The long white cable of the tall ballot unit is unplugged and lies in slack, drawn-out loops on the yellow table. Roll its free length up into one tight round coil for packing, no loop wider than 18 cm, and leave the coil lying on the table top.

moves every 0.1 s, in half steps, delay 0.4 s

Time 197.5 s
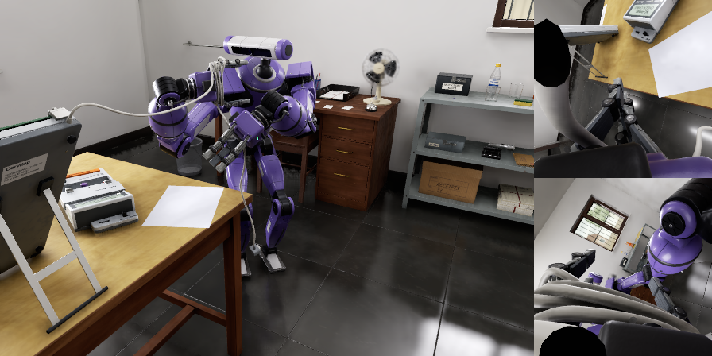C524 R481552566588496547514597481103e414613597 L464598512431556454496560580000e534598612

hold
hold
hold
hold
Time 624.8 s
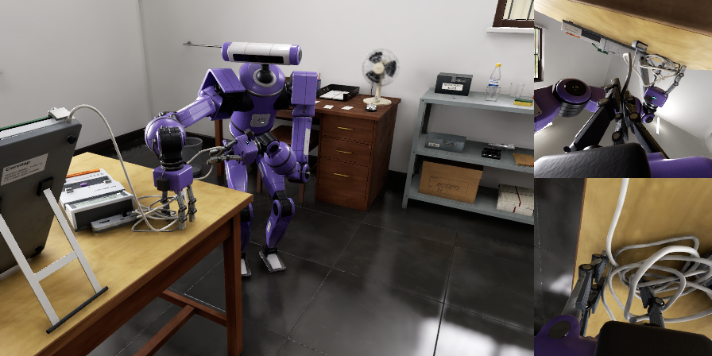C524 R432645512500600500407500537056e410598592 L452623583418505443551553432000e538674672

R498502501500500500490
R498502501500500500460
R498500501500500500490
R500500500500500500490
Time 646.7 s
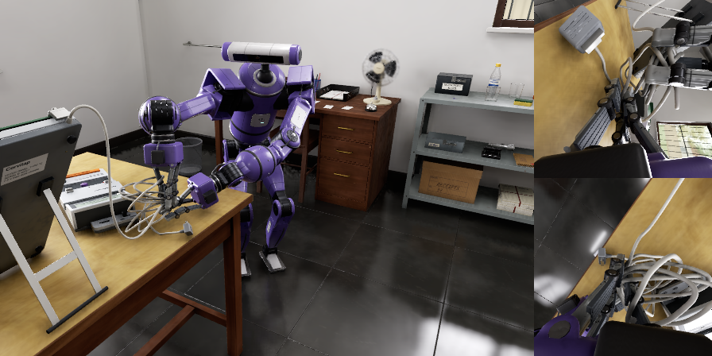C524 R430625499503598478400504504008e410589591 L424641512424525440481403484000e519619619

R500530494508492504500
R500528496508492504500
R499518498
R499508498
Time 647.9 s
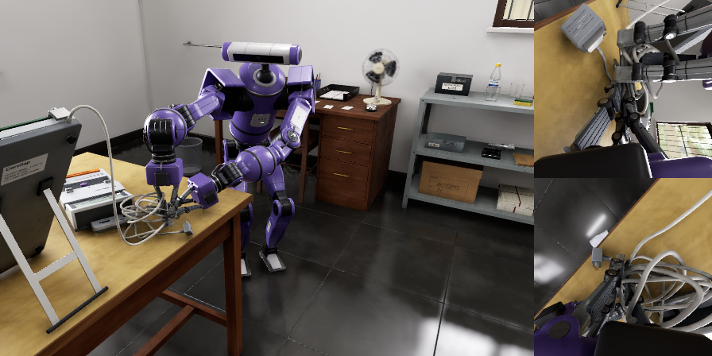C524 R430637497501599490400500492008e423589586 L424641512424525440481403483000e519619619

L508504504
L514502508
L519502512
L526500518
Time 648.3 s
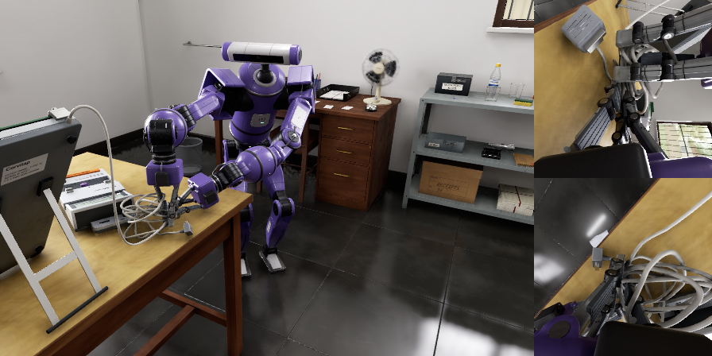C524 R431637497501599490400500492008e422589586 L424641513424525440481403484000e520620619

R500500500 L531502525
L536502529
L540500532
L542498534
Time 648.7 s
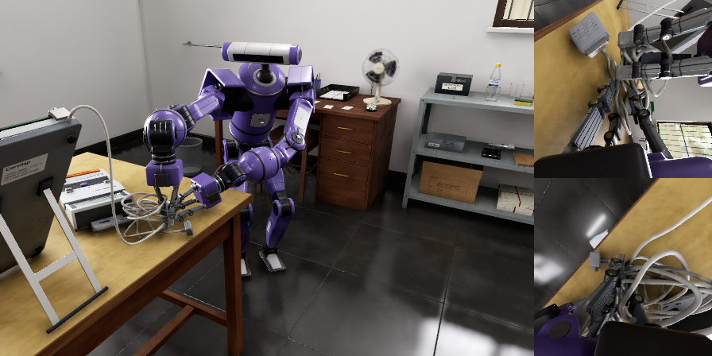C524 R430637497501599490400500492008e422589586 L427641514424525440481403484021e525622618

L544498537
L544498537
L542498534
L527500520
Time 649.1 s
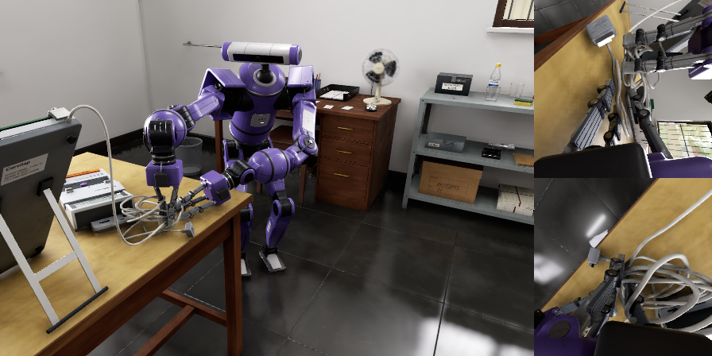C524 R430637497501599490400500492008e422589587 L435641520425525439481403484022e538628620

hold
hold
L498500501
hold
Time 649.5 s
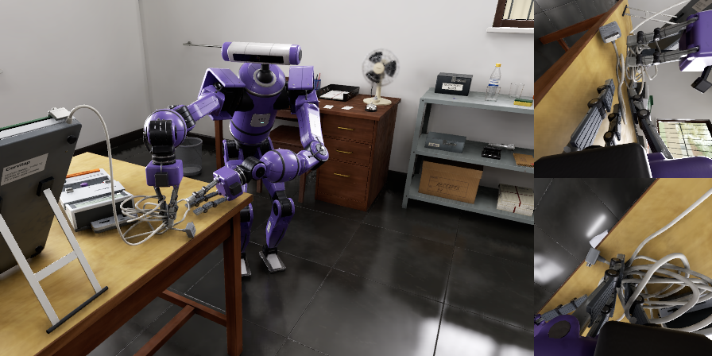C524 R430637497501599489400500492008e422589587 L443641527425525439481403484022e550636624

L501500502
R500498500 L509498507505498502500
R502496499 L517498513511496507500
R503494501 L520498514514496508500
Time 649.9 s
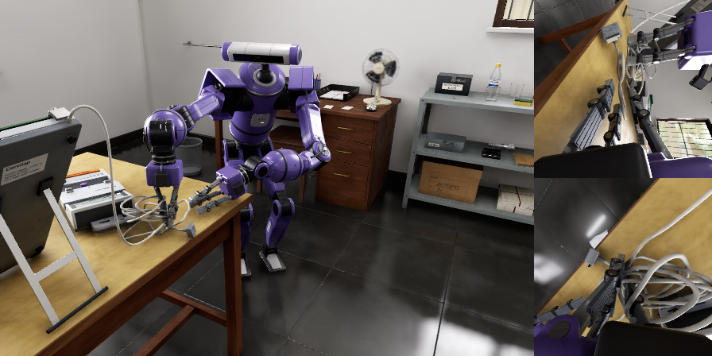C524 R430637497501599489400500492008e422589587 L445641529424525440481403484022e552636625

R503494501 L517498513515496507478
R500494500500502500500 L510498509519494510500
R501494502 L504500505522492513500
R501494502 L499500503526490514500
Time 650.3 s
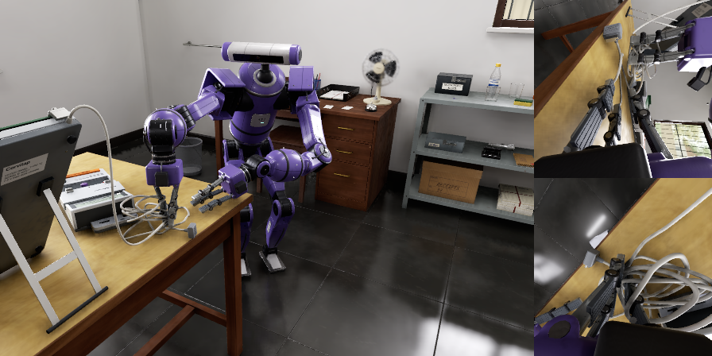C524 R430637497501599489400500492008e422589586 L448641531425526440484404479022e553638626

R501494502502502499500 L497498499528488513500
R503494501 L496500500528490513500
R503496501500502500500 L497502499528490513500
R502496499 L497500499528488513500
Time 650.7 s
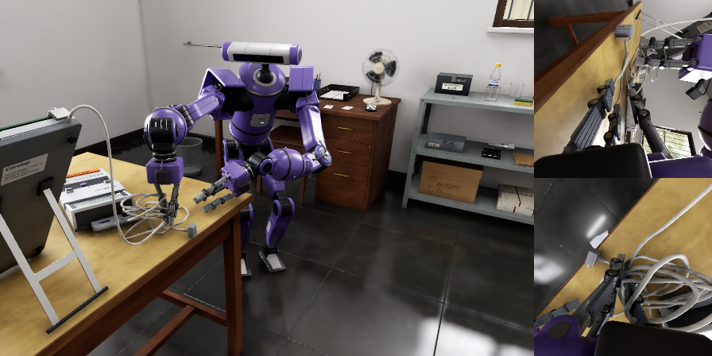C524 R431636497501599489400500493008e422589587 L450640533425529440494407464021e553641629

R500494500 L496498500526488514500
R501494502500502500500 L493498498524490513500
R503496501500504500500 L490500495521492511500
R503498501500504500500 L484500491515494507500
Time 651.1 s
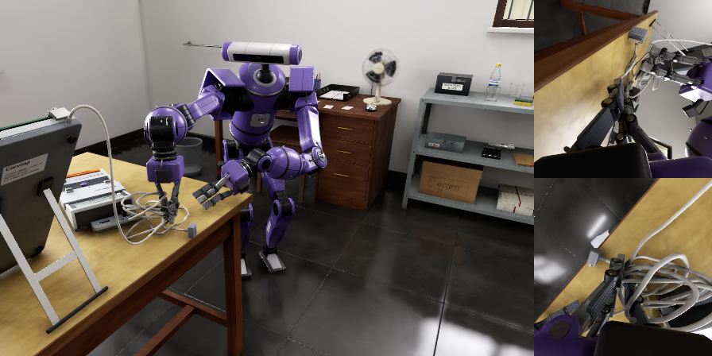C524 R431634498501599490400501494008e422588586 L449640533427534441507417444000e549643629

R503500503500506500500 L477504489510498505500
R503500503500506500500 L471502485
R505500502500508500500 L469502484
R505500502500508500500 L470502483
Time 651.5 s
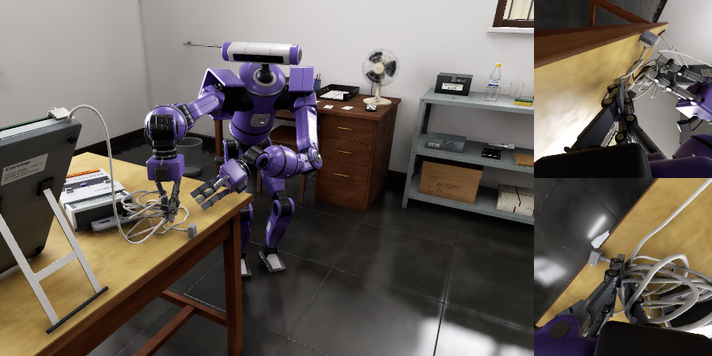C524 R432633498501599490400501496008e422588586 L447640532428537442518429432000e544643629

R503500503502508499500 L470500483
R503500503501508497500 L470500483
R505500502499508498500 L471500485
R503502503500508500500 L471500485500498500500
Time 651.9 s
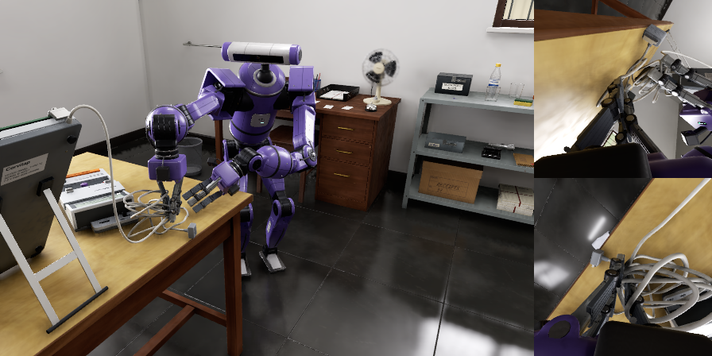C524 R432634498501599489400501502008e421589587 L441641528427538443520432430000e538640627

R503502503500508500500 L470498483
R506502504500508500500 L470500483
R503500503502506499500 L473500484
R503500501502504499500 L484500491
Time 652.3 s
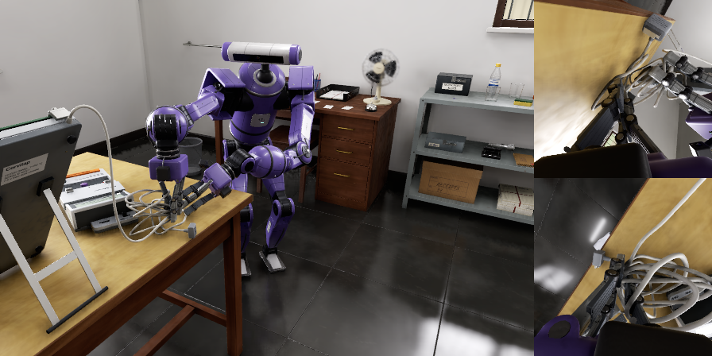C524 R433634499501599489400502507008e420589587 L434641525427538443520432430000e532635624

hold
hold
hold
hold
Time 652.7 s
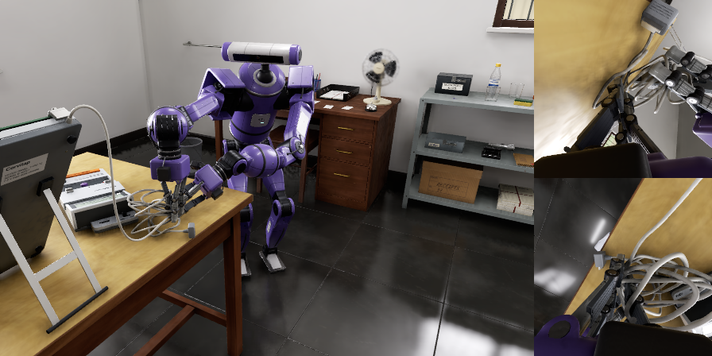C524 R434634500501599490401502512008e420590587 L428641521428538442520432430000e525630622

hold
hold
hold
hold
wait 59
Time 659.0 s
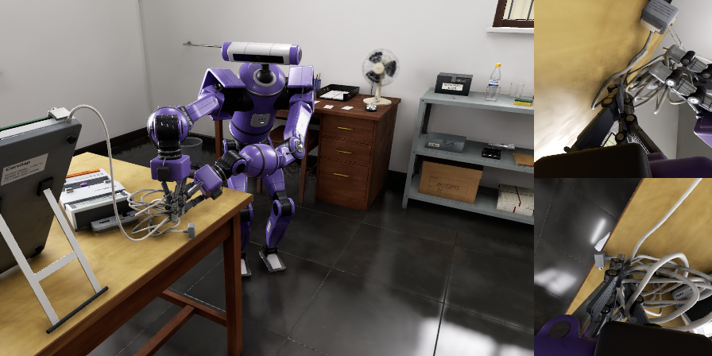C524 R434634500501599490401502513008e420590587 L428641521428538442520432430000e524629622

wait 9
R501498502 L506494504
R501498504 L512488510
R504498505 L521488516
R505500509502502499500e491496503 L527492520
R506502511503502501500 L532494522
R509502512503502501500 L533496526
R509502512504502499500 L534496528
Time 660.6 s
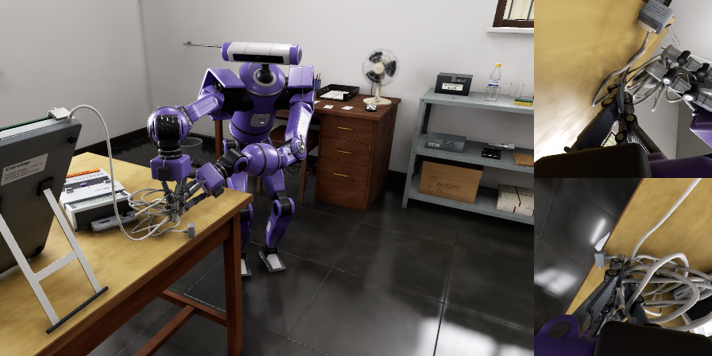C524 R434634500501599490401502513008e420590587 L430639522428538442520432430000e526630622

R507502512504502499500 L533496526e530530517
R507502512504502500500 L533496526
R509502512 L535496526
R508504510503502501500 L535494526
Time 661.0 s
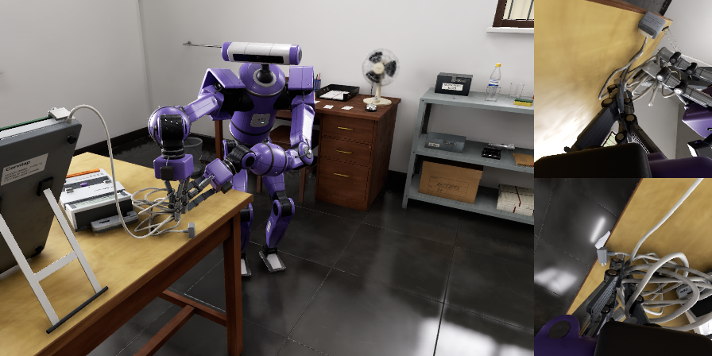C524 R436634502501600492401502514008e418590588 L437638528428538442520432430000e534636625

R505508509503502501500 L532498524
R505512507502502499500 L518498515
R504516505502502499500
R501520502
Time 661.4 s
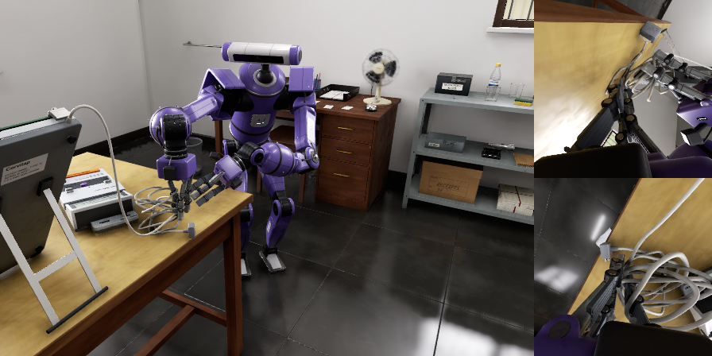C524 R438635505501600494401502515008e417592588 L445637534428538442520432430000e541642628

R501522502503500501500
R501522502 L500500500
R500520500502500499500
R500512500
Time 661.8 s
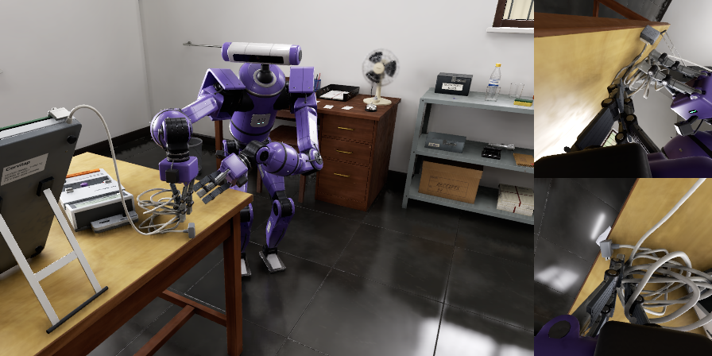C524 R438638506501600495401501516008e416593589 L448637537428538442520432430000e545645630

hold
hold
R500502500
hold
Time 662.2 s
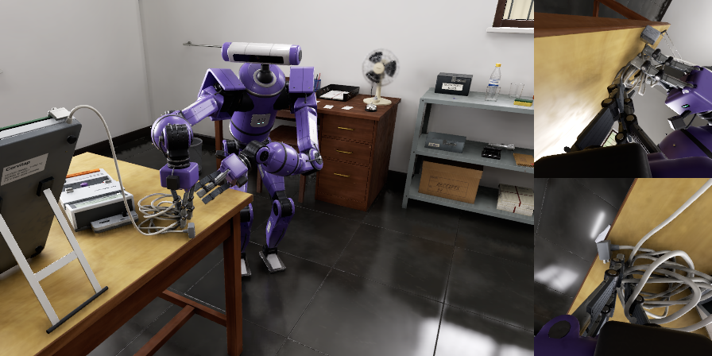C524 R439642506501600496401501516008e417595589 L448637537428538442520432430000e545645630

hold
hold
hold
hold
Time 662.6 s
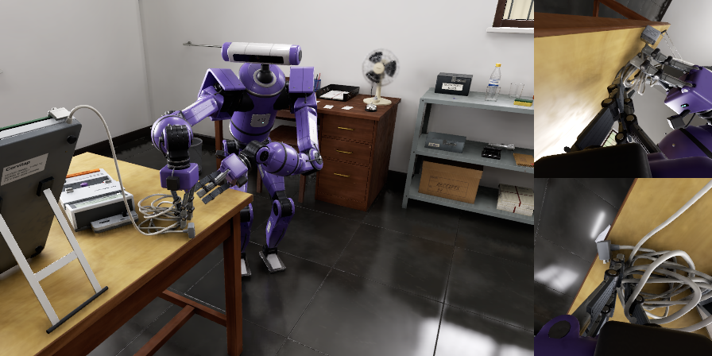C524 R439643506501600496401501516008e417596589 L448637537428538442520432430000e545645630

hold
hold
hold
hold
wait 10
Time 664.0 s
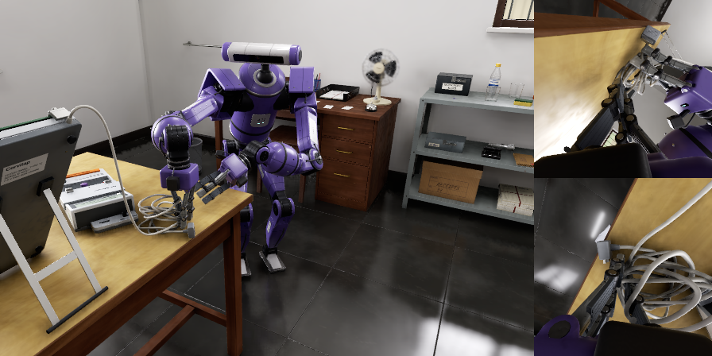C524 R439643506501600496401501516008e417596589 L448637537428538442520432430000e545645630

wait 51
R496498501503500501516
R492498503500500500534
R490498502
R484498504500500500540
R484498502500500500539 L500500500
R486498503500500500524
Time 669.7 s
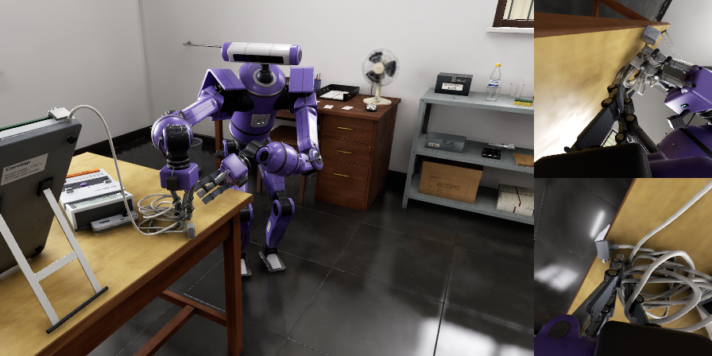C524 R438643506500600497401501516008e417595589 L448637537428538442520432430000e545645630

R488496502
R490494502
R494490500
R498484501
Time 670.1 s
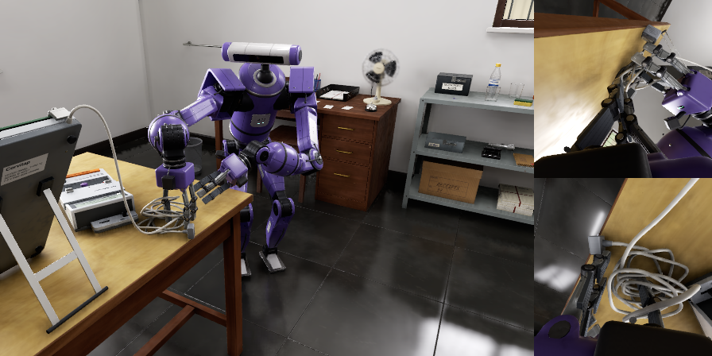C524 R435642507501600496401501516059e415595590 L448637537428538442520432430000e545645630

R500480500
R500478500
R500486500
hold
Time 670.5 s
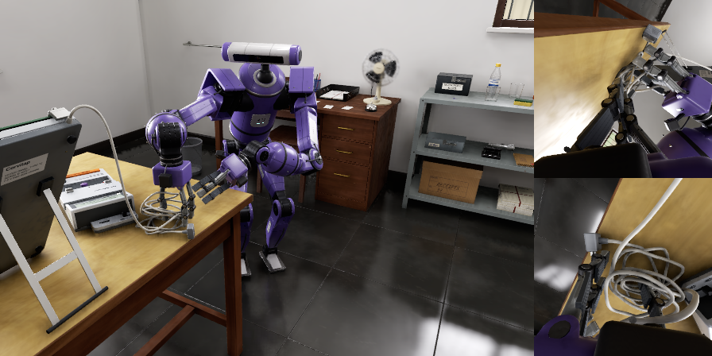C524 R433641507501600496401501516060e414595590 L448637537428538442520432430000e545645630

R500500500
hold
hold
hold
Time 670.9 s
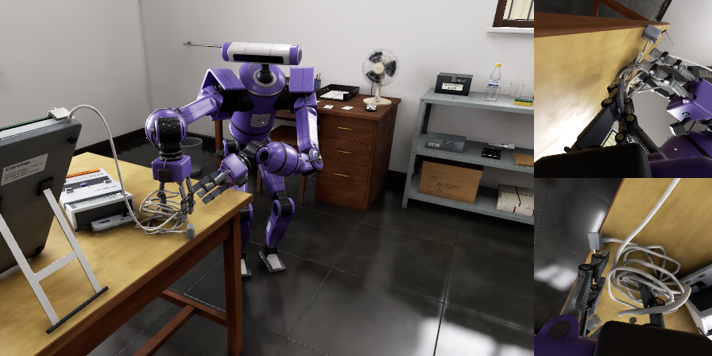C524 R433637507501600496401501516060e414593590 L448637537428538442520432430000e545645630

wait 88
R500484500497500499500
R500470500494500500500
R500462500489500500500
R502462499489500500500
R500460500489500500500
R502456499489500498500
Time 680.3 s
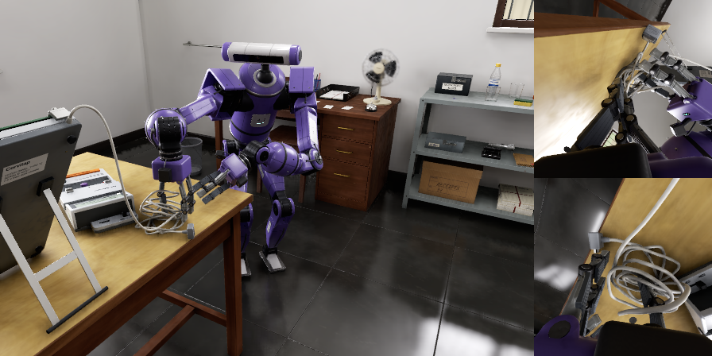C524 R433636507501600496401502516060e413593590 L448637537428538442520432430000e545645630

R502452499489500498500
R502448499487500499500e479478512
R502448499487500499500
R500450500489500498500
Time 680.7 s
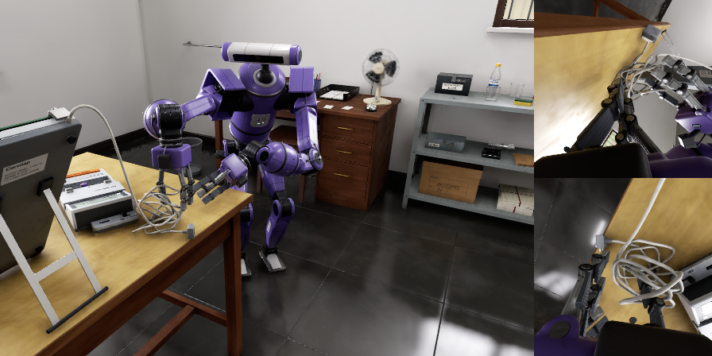C524 R434627507501599487401503516060e409591592 L448637537428538442520432430000e545645630

R500472500493500498500
R500490500
hold
hold
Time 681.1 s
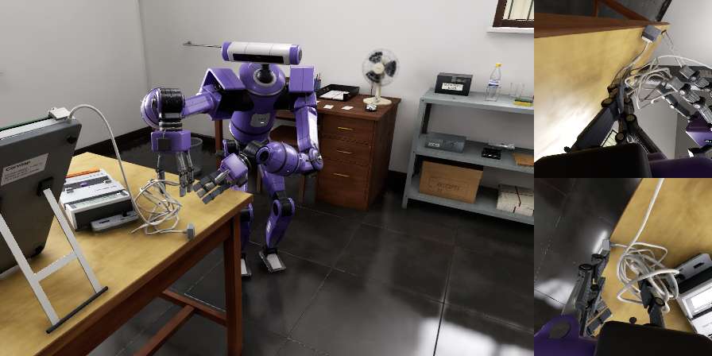C524 R434616507502597477401506516060e404587594 L448636537428538442520432430000e545644630

hold
hold
hold
hold
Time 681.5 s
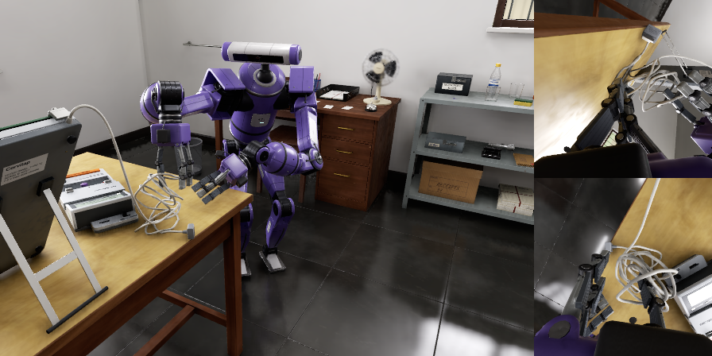C524 R434613507503597474401507515060e403586595 L448637537428538442520432430000e545644630

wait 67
R500504500
R500522500
R498540501503500501500
R498548501504500500500
R499550503504500500500
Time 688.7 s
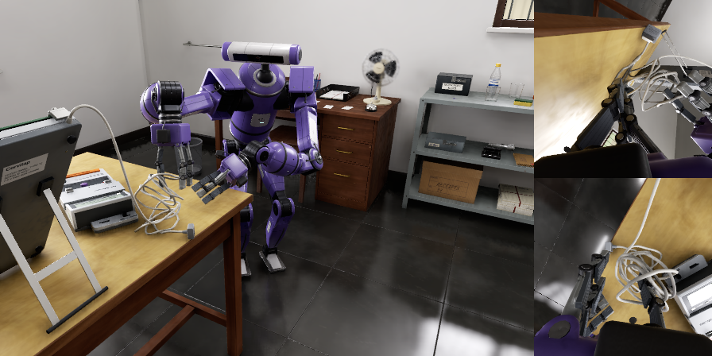C524 R434613507503597475401507515060e403586595 L448637537428538442520432430000e545644630

R499548503504500500500
R496548501504500500500
R496548501504500500500
R496550501504500500500
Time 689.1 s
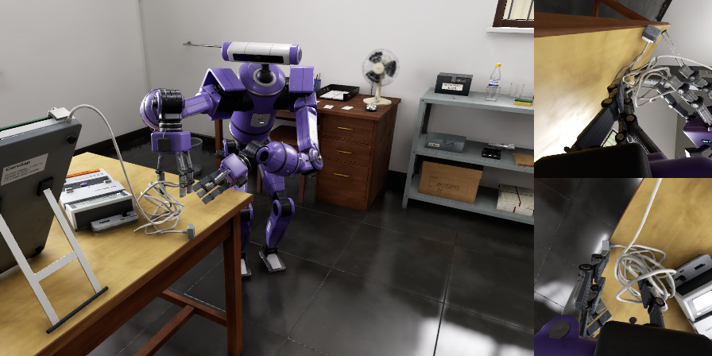C524 R434620507503597476401507516060e403589595 L448637537428538442520432430000e545644630

R499544503504500500500
R500534504504500500500
R504518511
R507508519
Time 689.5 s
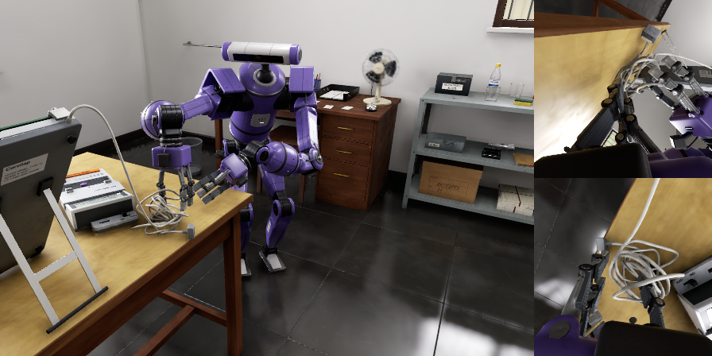C524 R433631508503598480401506516060e402593596 L448637537428538442520432430000e545644630

R509502520
R509500518
R506500511
hold
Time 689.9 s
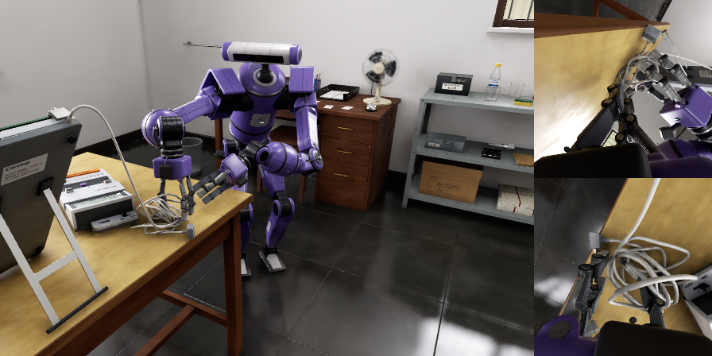C524 R433638509502598482401505516060e402597596 L448637537428538442520432430000e545644630

hold
hold
hold
hold
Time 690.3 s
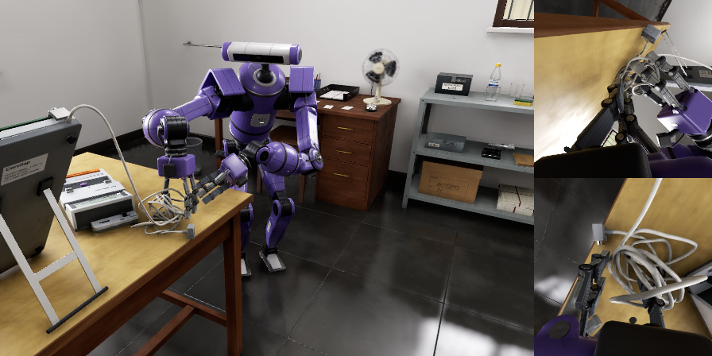C524 R435639512502598482401505516060e400597598 L448637537428538442520432430000e545644630

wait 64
R500498500
R500484500
R501466502
R501458502
R501458502498500501500e497476499
R501458502
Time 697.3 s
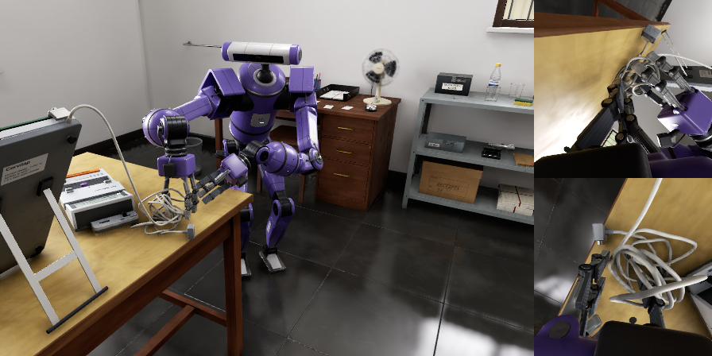C524 R435638513502598483401505516060e400597598 L448637537428538442520432430000e545644630

R501456502497500499500
R501454502496500500500
R500452500494500500500
R502448499491500499500
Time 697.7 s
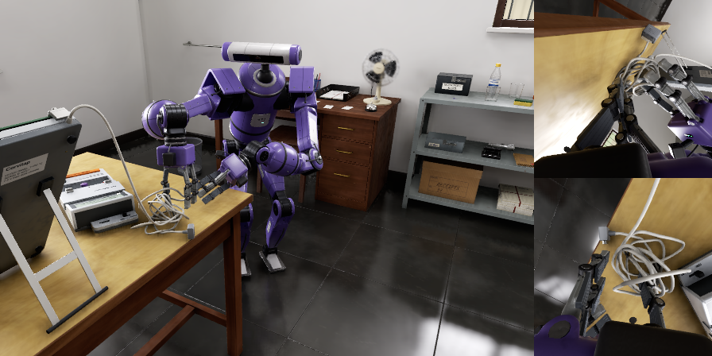C524 R435629513502598481401505516060e400593598 L448637537428538442520432430000e545644630

R502448499491500499500
R500448500491500499500
R499450498491500499500
R500468500
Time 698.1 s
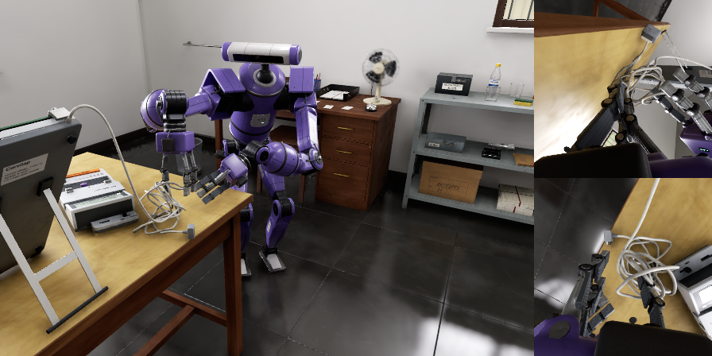C524 R435619513503597477401506516060e399589598 L448637537428538442520432430000e545644630

hold
hold
hold
hold
